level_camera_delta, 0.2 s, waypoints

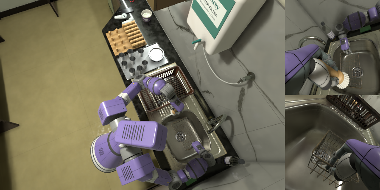R 380 1474 93, 0 100 1, -38 -1 92, 0, tips 16 45 121, 25 48 124, 5 45 121, -10 40 63. L 206 1180 325, 0 100 0, -82 0 57, 13, tips 15 -31 124, 25 -59 125, 6 -60 125, -10 -44 56. Base. Camera 2293, -2 94 35, 100 2 0

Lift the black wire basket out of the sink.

R492466513511506507500t503523488i494486493m500492496r500500498 L500500500500500500487t502482494i497510496m500508496r500500500 B500500500
